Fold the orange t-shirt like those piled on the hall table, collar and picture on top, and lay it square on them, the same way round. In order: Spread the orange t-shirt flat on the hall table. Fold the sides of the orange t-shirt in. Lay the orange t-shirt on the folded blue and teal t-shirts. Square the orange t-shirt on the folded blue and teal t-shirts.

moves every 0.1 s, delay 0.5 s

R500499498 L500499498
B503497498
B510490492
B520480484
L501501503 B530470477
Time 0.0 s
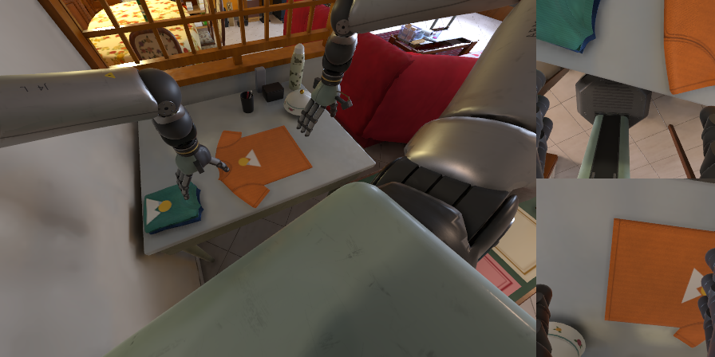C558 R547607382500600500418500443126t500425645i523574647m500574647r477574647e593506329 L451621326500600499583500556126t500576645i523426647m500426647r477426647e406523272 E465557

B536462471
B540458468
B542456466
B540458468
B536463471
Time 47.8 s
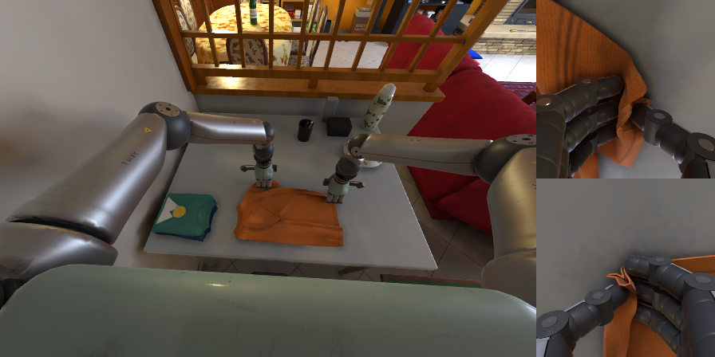C556 R570674344500600501494501400000t500494640i523508644m500511645r477509644e614561299 L497675360500600500505500600007t500513643i523488645m500488645r477488645e446562324 E503556

Rt500519489m500483494r500494498 Li500507497m500514495
Lr500504499
Rt500519489i500498500 L498503498t500481488m500516495
Rt500519488m500481493 Li500502500
Rr500497499
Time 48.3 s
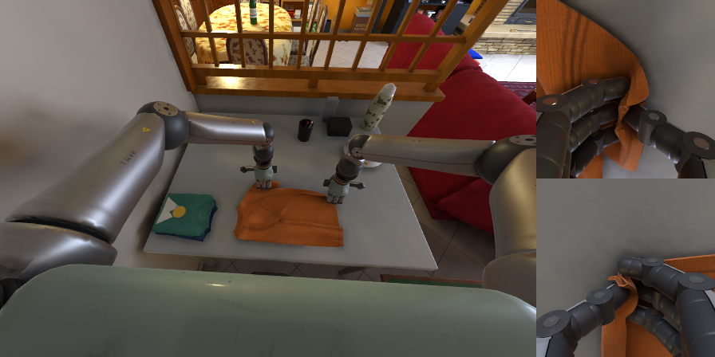C556 R570674342500600501494501400000t500495640i523500641m500512646r477501642e614561299 L497675358500600500505500600000t500506641i523498642m500488645r477498642e445562324 E503556

Rt500519488m500480493r500496499 Lt500481488m500517495
Ri500499499
Li500502499
R500502497t500519488r500497498 L498501498t500480488r500502499
R500501497i500499500 L498499497
R500499497t500519488 L499496497501500500500
R500497497m500479492 L499493497i500503499m500520492r500503499
R499495497501499500500i500499500r500497499 L498489496501500500500
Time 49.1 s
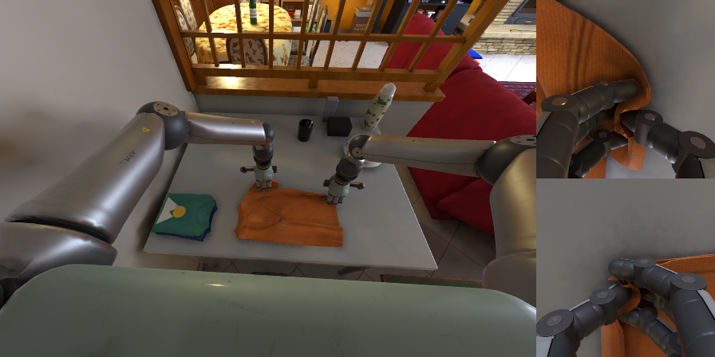C556 R570674342500600501495501400000t500497641i523496640m500513646r477498642e614561299 L497675359500600500505500600000t500504641i523502641m500487645r477502641e445562324 E503556

R499493497m500477491 L498486495502500500500m500522491r500503499
R499492496502500500500t500515490m500476490r500496498 L498485493
R499492496i500498499r500496498 L498485492502500500500t500485490r500503499
R499493495502500499500 L498484491503501500500i500501500
R499493494503500499500i500499500m500475490 L499484489503501500500m500523491
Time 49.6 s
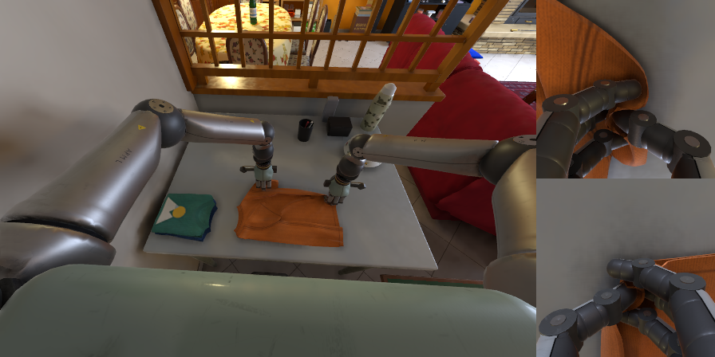C556 R570673341500600500495500400000t500501639i523495640m500515648r477497641e615561298 L497673357500600500505500600000t500498639i523504640m500485647r477503640e443560324 E503556

R499493493504500500500t500514491 L498484486503500500500
R499493492505500500500 L498482483504500499500i500501500
R500493491505500500500t500514491i500499500r500497499 L498483481505500499500t500486491
R499494490505500500500t500514491 L498485480505500500500
R499495490505500499500m500474489 L498488480504500500500i500501499m500524490r500502499
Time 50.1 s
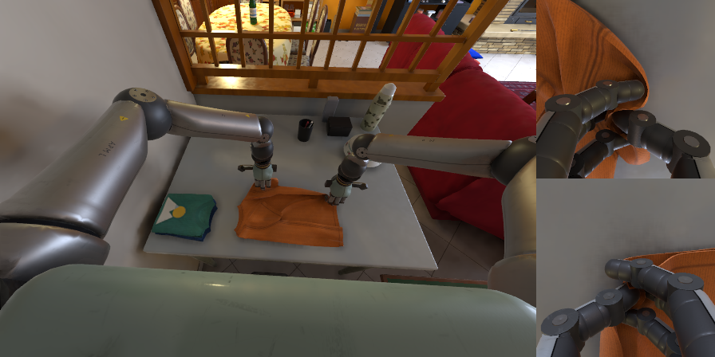C556 R570669339501600505495505400000t500503638i523493640m500515648r477496641e618559295 L496664353500600505506495600000t500497638i523505640m500484648r477504640e437554325 E503556

R499497491504500499500t500514491r500496499 L499491480504500500500m500525490
R499498491504500500500i500499500 L498496481505500500500
R499499491505500500500r500496498 L498500482505500500500i500501500e501498501
R499500490506500500500t500515491i500499500m500473489 L498503481505500500500r500502500
R499500490505500500500t500515490i500499499 L498504481505500500500t500486491
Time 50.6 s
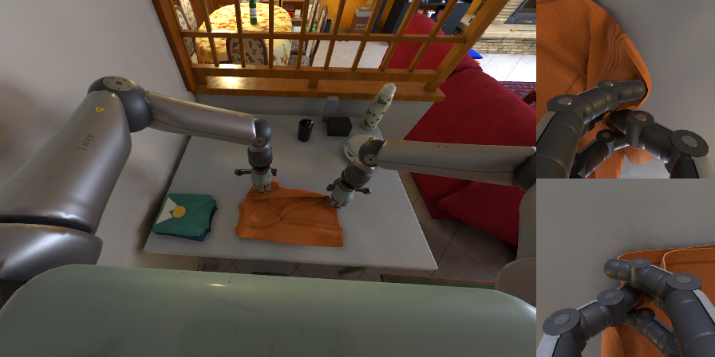C556 R570666335501599514495514401000t500504638i523493640m500516649r477496641e623558291 L496656344501599514506486599000t500496638i523506640m500484648r477505640e431549325 E503556

R499501491505500500500m500472488 L498507482505500499500
R498501492505500499500i500499500 L498508482505500499500i500501500m500526490r500503499
R498501492505500499500r500497498 L498508482505500500500
R499501492505500500500 L498509483505500500500t500486490i500501500
R500502492505500500500 L499510483504500500500t500485490i500501500m500527489r500503499
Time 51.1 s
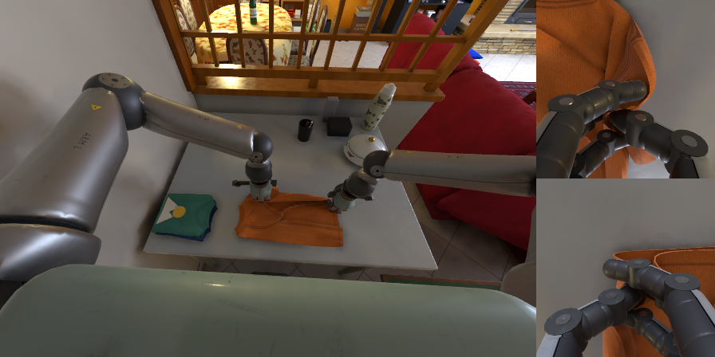C556 R570666331501597522496522403000t500505639i523492640m500516650r477494641e627558287 L495656335501597523506477597000t500496638i523507640m500484648r477505641e431548324 E503556

R500502492504500500500r500497499 L499511484503499500500
R499502494503501500500 L498512485503500500500i500501500
R498502494502500500500 L498512487503500500500
R498502495502500500500t500515490i500499500m500471488 L498510489502500500500m500528489
R499502496502500500500 L499508491502500500500r500502499
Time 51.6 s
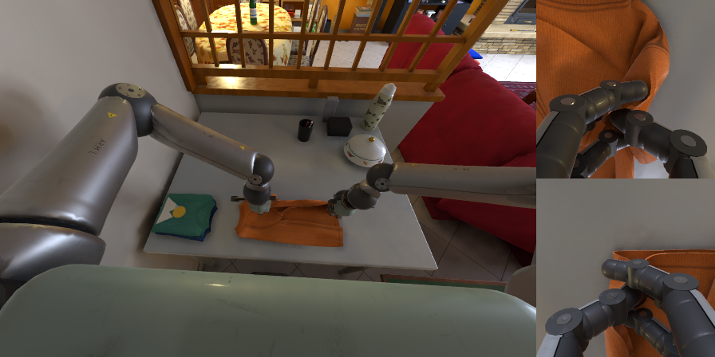C556 R569667327502595532496532405000t500505638i523491640m500516650r477494640e630561282 L495661325502595532505468594000t500496638i523507640m500483649r477507641e435554325 E503556

R500501497 L499506493i500501500
R500501497501500500500i500499499r500496498 L499505494t500485489
Rt500515489m500470487
Lt500484489i500501499
L498500499
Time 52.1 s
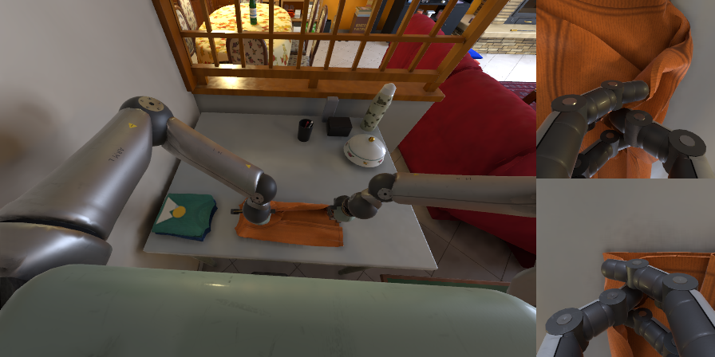C556 R569668324502593536495536407000t500505639i523490640m500516650r477494641e631562280 L495667319502593537505463593000t500495639i523508640m500483649r477508640e439560324 E503556

hold
Lm500529488
Lr500502499
R499499499m500471487
Rt500507495i500506503m500477490r500503501 L499499498500500499500t500493495i500494503m500523491r500496502
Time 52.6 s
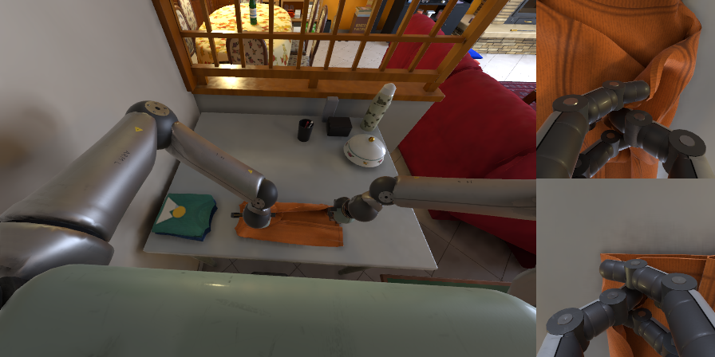C556 R569669324502593537495537407000t500505639i523489639m500516650r477493641e632563279 L494668318502593537505463593000t500495639i523509639m500483650r477508640e440561324 E503556

R499499498499500499500t500497502i500511506m500483494r500508504 L499500498499500499500t500503502i500489506m500517495r500490505
R499499496497500499500t500485506i500518507m500492496r500515505 L499500497497500500500t500515506i500482507m500508497r500483506
R499499495496501500500t500486506i500512505m500490496r500511504 L499500495496500500500i500488505m500511496r500487505
R499499495495501501500t500482506i500511502m500492495r500512503 L499500495495500500500t500517506i500490503m500507496r500489503
R498500495494500501500t500488504i500504501m500492496r500504501 L499500494493500500500i500497501m500508496r500497501
R498500494492500500500t500488502i500506500m500498497r500505500e494495511 L499500494492499500500t500512502i500495500m500502497r500496500
R499500494491500500500t500497500i500503500m500501500r500501500 L499500494492500500500t500502500i500498500m500499500r500499500
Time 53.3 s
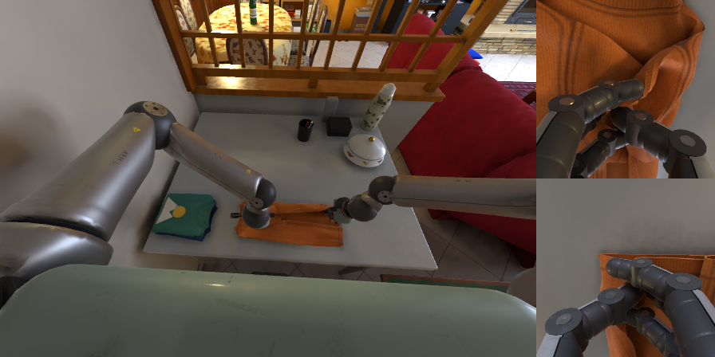C556 R569669323502594535496535406000t500502640i523499644m500516650r477501644e631562280 L494669317502594535505465594000t500499640i523500644m500484650r477500644e438561324 E503556

R499500493491500500500t500498499i500506500m500507501r500505500 L499500493491500500500t500501499i500495500m500493501r500495500e494496500
R499500492491500500500t500497499i500508500m500510502r500507500 L499500492491500500500t500503499i500493500m500490502r500493500
R499499491492500500500t500493499i500510500m500512501r500510500 L499500491492500500500t500507499i500490500m500489501r500490500
R499499490493500500500t500490499i500511500m500512500r500511500 L499500490493500500500t500510500i500489500m500488501r500489500
R498500489494500500500t500489500i500512500m500512500r500512500 L499500489494500500500t500511500i500488500m500488500r500488500
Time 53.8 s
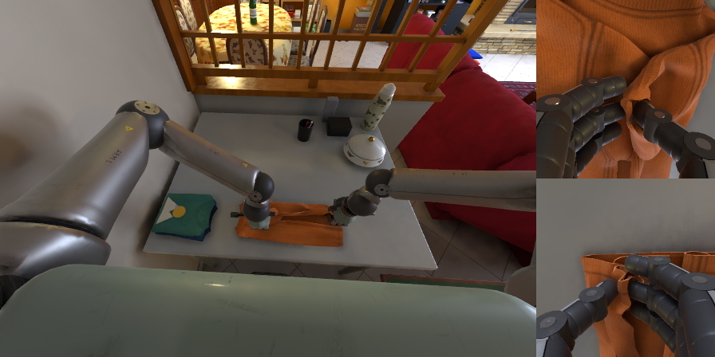C556 R569669320501597522495522403007t500483646i523510646m500508645r477511646e629561283 L494669314502597522505477597007t500517646i523490647m500492645r477490647e435561324 E503556

R498500489495500500500t500491500m500509500 L498501489495500500500t500509500i500490500m500490500r500490500
R499500489495500500500 L498501489495500500500i500494500r500494500
R498500488495500501500 L499500488496500500500m500497500
R498499488496500500500 L499498488497500500500
R499497489498500500500 L499497489497500500500t500501500
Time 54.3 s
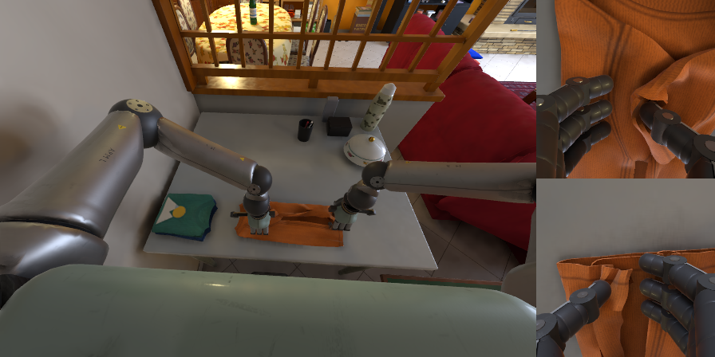C556 R569670315501600508495508400031t500475645i523524646m500523646r477524646e627560286 L494669309501600508505492600030t500524645i523477647m500477647r477477647e432560324 E503556

R498493490 L498495490
R498489491 L498491491
R498485493 L497486493
R497482495 L496482494
R495478496 L496478496
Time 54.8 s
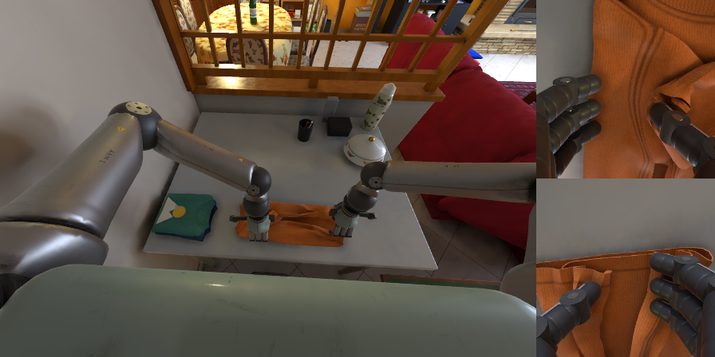C556 R568670309500600501495501400042t500469645i523529646m500529646r477529646e627560286 L494669303501600501505499600041t500530645i523471647m500471647r477471647e432561324 E503556

R494476497e498486504 L495476497
R495476499 L495477498
R495479499 L495480498
R496488499 L497487499
R498496499
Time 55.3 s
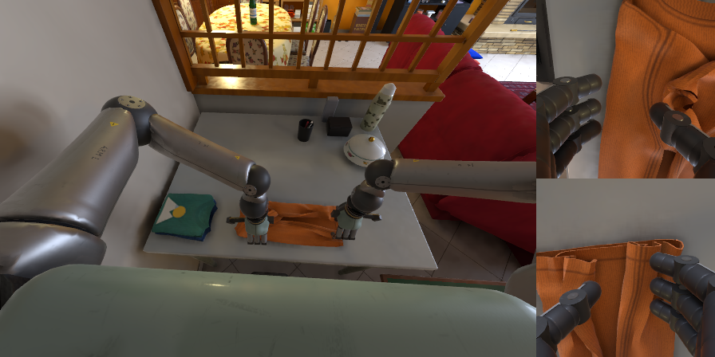C556 R567661306500600501495501400042t500469645i523529646m500529646r477529646e629557284 L492661300501600500505500600042t500530645i523471647m500471647r477471647e430557324 E503556

hold
L499500499
hold
hold
hold
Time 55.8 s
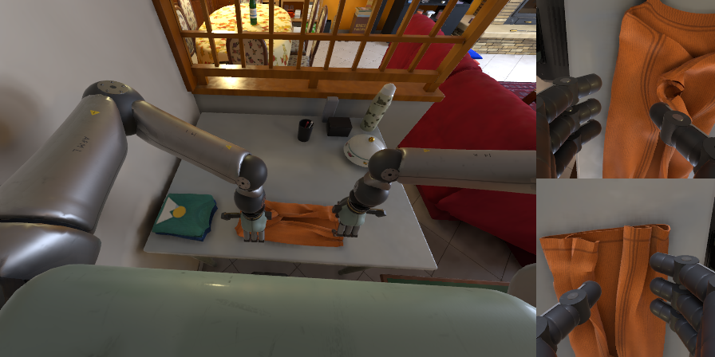C556 R565653306500600501495501400042t500469645i523529646m500529646r477529646e629552285 L491653300501600500505500600042t500530645i523471647m500471647r477471647e428551324 E503556

L499500499
hold
L499500499
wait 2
L501499502499499500500t500503500i500497500m500497500r500497500
L502499505498498500500t500507500i500494500m500494500r500494500
L504500509498497500500t500509500i500491500m500492500r500491500
L506501513497496500500
L508501515495495500500m500496500
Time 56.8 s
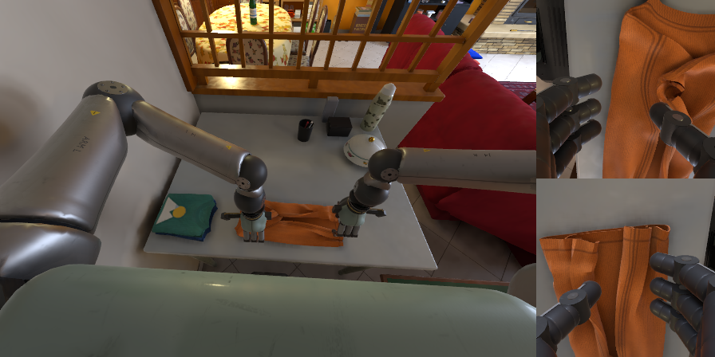C556 R565653306500600501495501400042t500469645i523529646m500529646r477529646e629552285 L491653300501600500505500600042t500530645i523471647m500471647r477471647e428551324 E503556

L508502516495494499500
L507503516495494499500e500500500
L506504515495494500500
L506504515495494500500
L506505513495494499500
